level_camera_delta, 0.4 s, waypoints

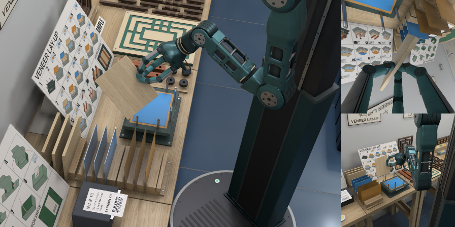R 0 1247 1237, -77 51 -38, 1 -59 -81, 3, tips 0 -16 152, 5 3 151, -5 3 151. Base. Camera 1487, 5 75 66, 100 -7 0

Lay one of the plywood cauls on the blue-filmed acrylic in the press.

R541521515460547505523t500526485i472484475m528484475
